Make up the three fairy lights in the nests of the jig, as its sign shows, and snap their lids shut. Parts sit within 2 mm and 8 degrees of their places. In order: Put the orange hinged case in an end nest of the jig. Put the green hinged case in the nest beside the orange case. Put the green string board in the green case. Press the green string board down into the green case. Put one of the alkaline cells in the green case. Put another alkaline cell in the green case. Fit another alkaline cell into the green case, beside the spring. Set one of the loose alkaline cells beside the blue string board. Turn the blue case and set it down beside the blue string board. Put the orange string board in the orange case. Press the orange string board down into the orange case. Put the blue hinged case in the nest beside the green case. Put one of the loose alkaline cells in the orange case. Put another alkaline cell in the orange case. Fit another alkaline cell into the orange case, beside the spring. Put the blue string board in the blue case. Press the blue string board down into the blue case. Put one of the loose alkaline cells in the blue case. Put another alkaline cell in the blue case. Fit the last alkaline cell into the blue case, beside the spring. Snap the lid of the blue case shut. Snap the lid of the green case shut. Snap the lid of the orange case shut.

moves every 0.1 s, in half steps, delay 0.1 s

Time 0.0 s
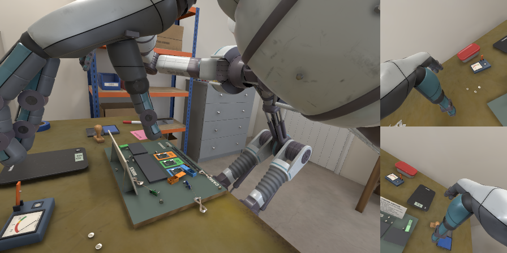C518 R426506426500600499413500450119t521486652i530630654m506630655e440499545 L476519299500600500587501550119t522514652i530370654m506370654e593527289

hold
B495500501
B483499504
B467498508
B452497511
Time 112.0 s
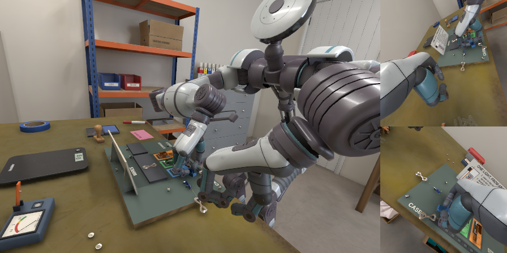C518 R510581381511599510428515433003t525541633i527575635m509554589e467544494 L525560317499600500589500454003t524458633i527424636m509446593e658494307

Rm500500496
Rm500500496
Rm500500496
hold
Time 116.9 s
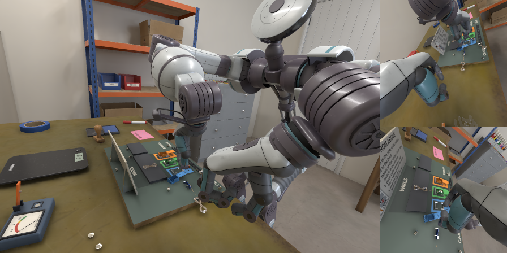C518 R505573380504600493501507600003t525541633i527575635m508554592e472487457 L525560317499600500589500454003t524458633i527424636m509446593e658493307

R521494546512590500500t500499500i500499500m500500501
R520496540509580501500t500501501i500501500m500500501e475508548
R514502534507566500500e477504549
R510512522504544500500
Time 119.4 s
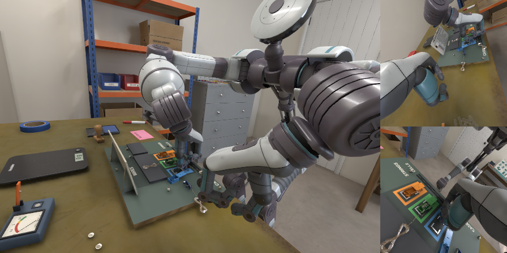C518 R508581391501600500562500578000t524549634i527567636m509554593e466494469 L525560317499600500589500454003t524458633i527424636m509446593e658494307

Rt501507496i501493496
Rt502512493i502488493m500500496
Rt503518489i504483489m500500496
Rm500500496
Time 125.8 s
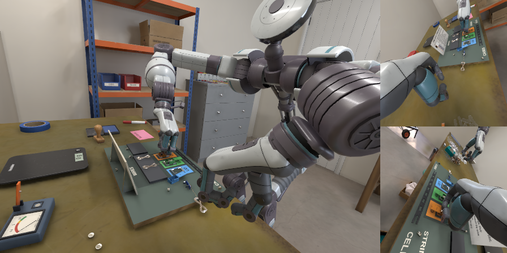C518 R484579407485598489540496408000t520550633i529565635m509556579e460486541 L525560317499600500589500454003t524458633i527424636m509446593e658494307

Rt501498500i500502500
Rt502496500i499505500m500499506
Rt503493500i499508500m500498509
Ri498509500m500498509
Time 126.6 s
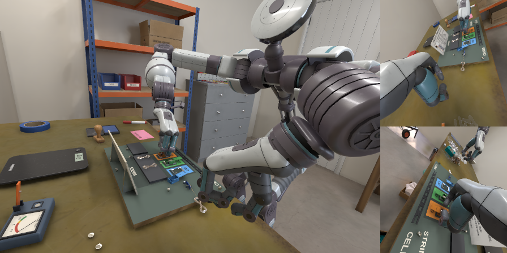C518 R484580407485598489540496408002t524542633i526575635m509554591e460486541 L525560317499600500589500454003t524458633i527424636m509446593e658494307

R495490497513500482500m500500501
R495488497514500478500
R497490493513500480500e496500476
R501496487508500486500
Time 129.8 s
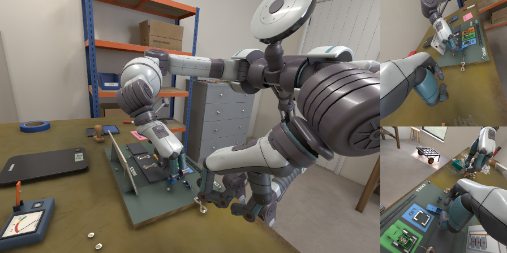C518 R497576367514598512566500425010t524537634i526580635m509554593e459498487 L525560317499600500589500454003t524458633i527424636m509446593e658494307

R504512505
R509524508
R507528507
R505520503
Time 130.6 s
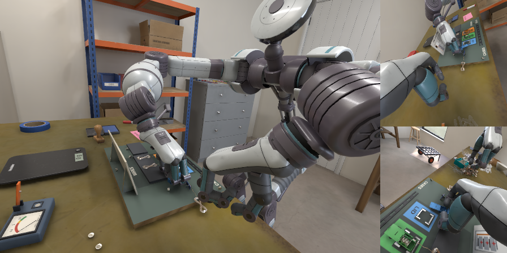C518 R498581368513598511566500425010t524537634i526580635m509554593e459500488 L525560317499600500589500454003t524458633i527424636m509446593e658494307

Rt500503500i500495500
hold
Rt500504500i500495500
Ri501495500
Rt500503499i501495500
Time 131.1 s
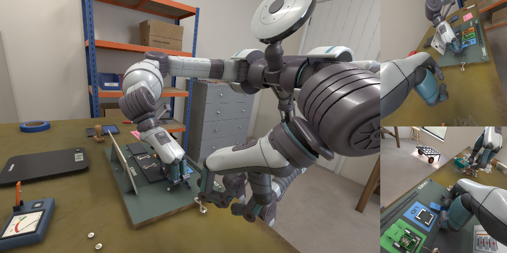C518 R498581368513598511566500425004t524540634i527574636m509554593e459500488 L525560317499600500589500454003t524458633i527424636m509446593e658494307

Rt500500499i500499499
Rt500502498i500497498m500500498
Rt501505497i501496497m500499496
hold
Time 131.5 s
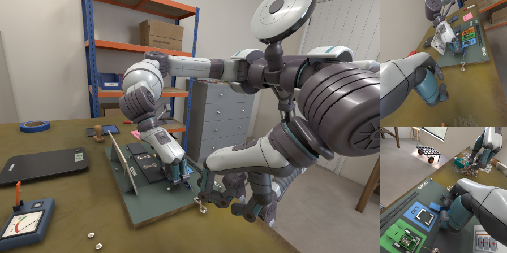C518 R498581368513598511566500425004t524540633i527573636m509554592e459500488 L525560317499600500589500454003t524458633i527424636m509446593e658494307

Rt501506497i501494497m500500496
Rt501506498m500500496
Rm500500496
Rm500500496
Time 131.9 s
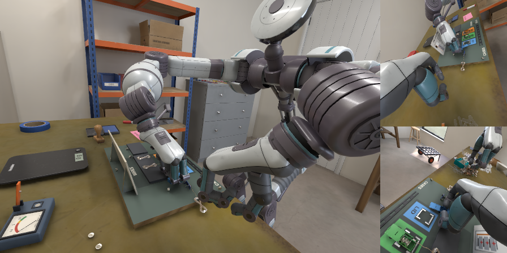C518 R498581368513598511566500425003t524540633i527573636m509554586e459500488 L525560317499600500589500454003t524458633i527424636m509446593e658494307

hold
R500498500m500500496
R501488503500502500500
R501476510500504500500
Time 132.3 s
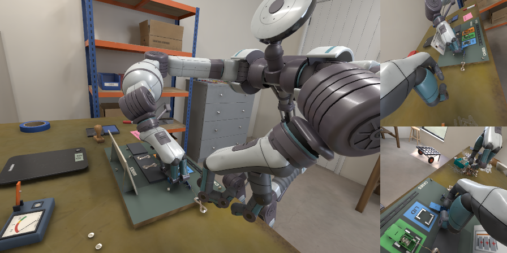C518 R498581368513598511566500425003t524540634i527573635m509554582e459500488 L525560317499600500589500454003t524458633i527424636m509446593e658494307

R503472530500514500500m500501498
R507478549500522500500
R509488562500528500500
R509496562500528500500
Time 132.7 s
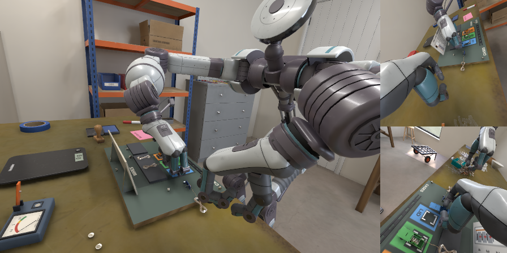C518 R499576375514598510557500418004t524540634i527573635m509555579e458493499 L525560317499600500589501454003t524458633i527424636m509446593e658494307

R506510544502520501500
R503518523503510499500
R500516507
hold
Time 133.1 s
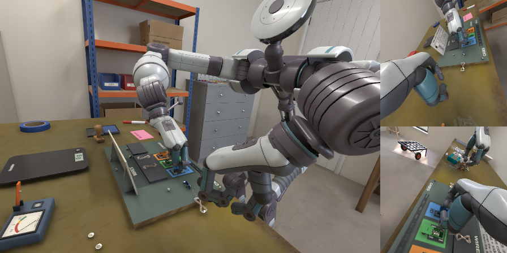C518 R500578383515598509546501411004t524540634i527573635m509555579e457490506 L525560317499600500589500454003t524458633i527424636m509446593e658494307

hold
hold
R501504498503496495500
R500508496504494490500
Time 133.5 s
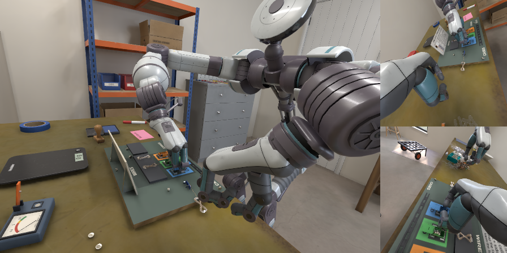C518 R500578383516598510547501412004t524540634i527573635m509555579e457491505 L525560317499600500589500454003t524458633i527424636m509446593e658494307

R499512494504494490500
R498512499503496495500
R500510500
R502508501
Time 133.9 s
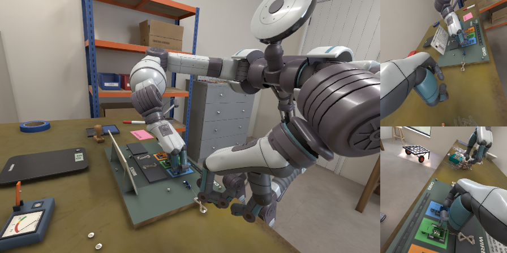C518 R500580383520597513550501413004t524540634i527573635m509555579e457495504 L525560317500600500589500454003t524458633i527424636m509446593e658494307

R500506500
hold
hold
Rt501505498i501495498m500501499
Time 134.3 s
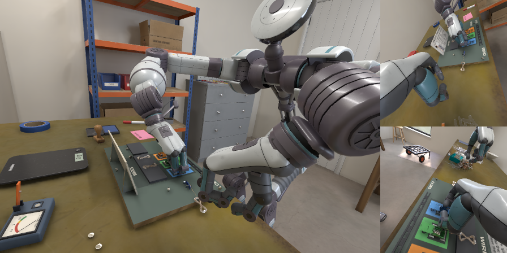C518 R500581382520597513550501413004t524540633i527573635m509556579e457495504 L525560317499600500589500454003t524458633i527424636m509446593e658494307

Rt500502499i500498499m500501500
Rt500499500i500501500m500499500
Rm500499501
Rt500498500i500501500
Ri500502500
Rt500496500i499504500
Rt500497500i499504500m500500501
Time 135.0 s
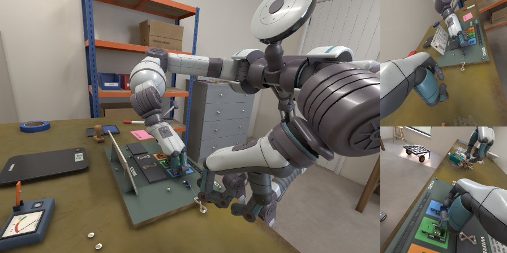C518 R500581383520597513550501413007t524538633i527575635m509555580e457496504 L525560317499600500589500454003t524458633i527424636m509446593e658494307

Rt500499500i499503500m500499507
Rt500501500i500502500m500500507
R500496500t500502500i500498500m500500511
R500484500t500505500i500496500
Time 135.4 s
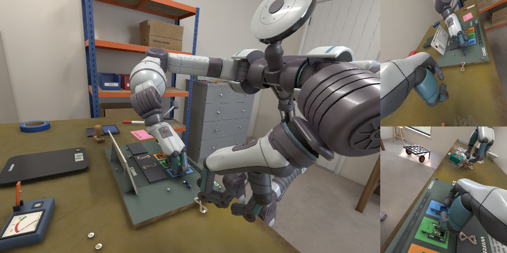C518 R500581383520597513550501413010t524536633i526579636m509554586e457496504 L525560317499600500589500454003t524458633i527424636m509446593e658494307

R496472502t500502499i500498499
R479468511499500502500t500504499i500497499m500500499
R459474524497502505500t500501500i500499500m500500501
R432482538496502507500t500499500
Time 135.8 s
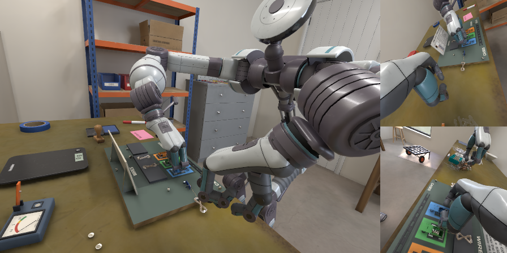C518 R497576384519597512550501413004t524540632i527575635m509554591e457493508 L525560317499600500589500454003t524458633i527424636m509446593e658494307

R413490550495502509500t500501499i500497499m499500500
R403494555494502510500t500501500i500499500m500500501
R402496557494502510500i500498499m500500499e503496568
R402494557494502510500t500501501i500501501m500500501
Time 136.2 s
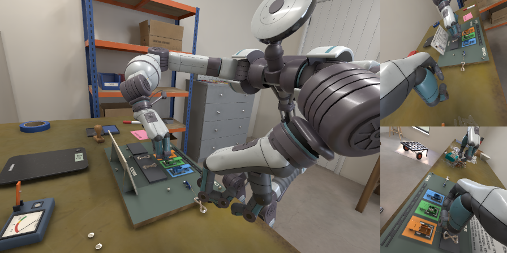C518 R479574394513599508548500412002t524541632i527574635m509554593e457493522 L525560317499600500589500454003t524458633i527424636m509446593e658494307

R402492557495502511500
R402494557494502513500
R404494554493502512500i500501500
R413498550494502510500
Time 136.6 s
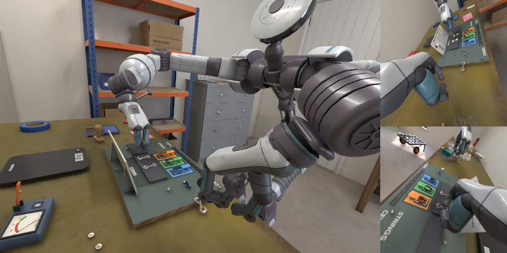C518 R459573405505600503547500412002t524542633i527574636m508554593e458494535 L525560317499600500589501454003t524458633i527424636m509446593e658494307

R427502542498502508500
R451512526499502506500
R477520511
R493518503
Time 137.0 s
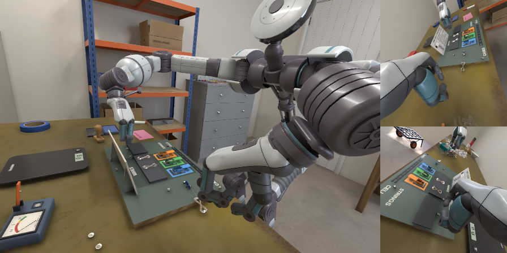C518 R446574412501600500546499411002t524542633i527575635m508554593e459496540 L525560317499600500589500454003t524458633i527424636m509446593e658494307

hold
hold
hold
hold
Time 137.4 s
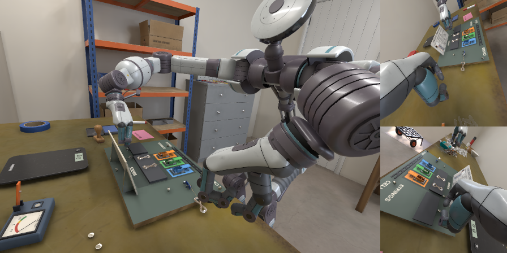C518 R445576412501600500546500411002t524542633i527575635m508554593e459496539 L525560317499600500589500454003t524458633i527424636m509446593e658494307

R506514501500496500500
R510526504500492500500
R510530504
R504522500500496500500
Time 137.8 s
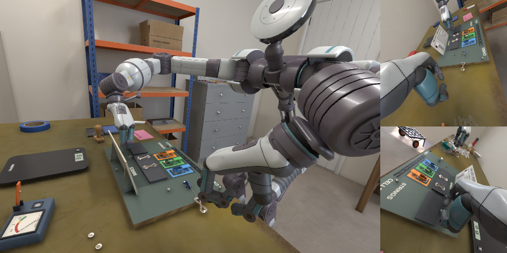C518 R447579413501600500549500413002t524542633i527575635m508554593e459498539 L525560317499600500589500454003t524458633i527424636m509446593e658494307

hold
R500504500
hold
Rt500503500i500496500
Rt500505500i500495500
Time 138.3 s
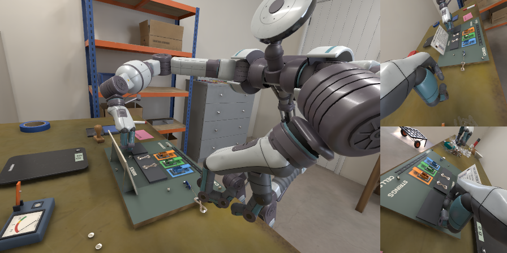C518 R447581413501600500550500413002t524542633i527575635m508554593e459499539 L525560317499600500589500454003t524458633i527424636m509446593e658494307

hold
Rt500504500i501495500
Rt500503500i501495500
Rt500503500i501495500
